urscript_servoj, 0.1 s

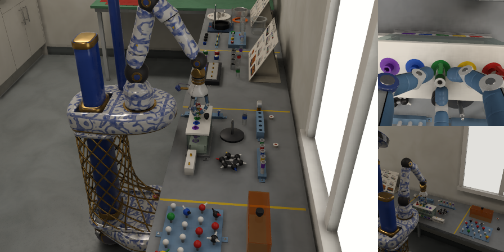R joints -14 8 -20 139 2 35 -70, 339 -34 172, -3 -3 -100, 46 89 -4, 21, tips 0 -20 146, 15 9 146, -15 10 146. Torso joints 583. Base. Camera 520 -1665 1173, -11 83 -55, 99 12 -1
servoj([-0.2368, 0.1344, -0.3480, 2.4288, 0.0283, 0.6133, -1.2264])
rq_move(218)
set_thumb([0.000, -0.020, 0.146])
set_index([0.015, 0.009, 0.146])
set_middle([-0.015, 0.010, 0.146])
set_torso([0.583])
set_base([0.000, 0.000, 0.0000])

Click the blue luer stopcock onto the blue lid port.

servoj([-0.2368, 0.1350, -0.3479, 2.4293, 0.0285, 0.6123, -1.2265])
rq_move(211)
set_index([0.018, 0.010, 0.147])
set_middle([-0.018, 0.010, 0.147])
